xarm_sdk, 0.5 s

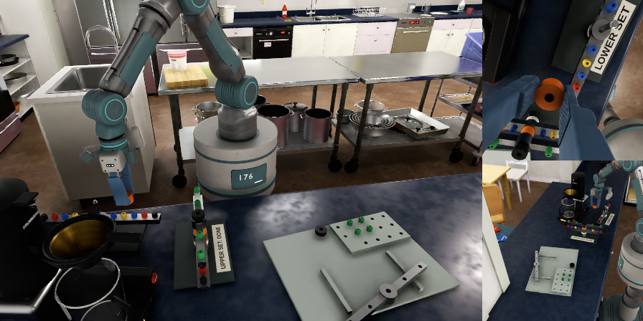R 348 -434 195, 0 1 -100, -96 27 0, 33. Base. Camera 1120 -377 720, -81 29 -52, 34 94 -1
arm.set_servo_cartesian([348.0, -433.8, 194.9, -180.0, 0.7, -105.8])
arm.set_gripper_position(310)
base.move(0.0, 0.0, 0.0)

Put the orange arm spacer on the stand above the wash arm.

arm.set_servo_cartesian([266.9, -512.1, 175.8, -179.9, 0.3, -108.4])
arm.set_gripper_position(223)
base.move(0.2, 0.1, 0.0)
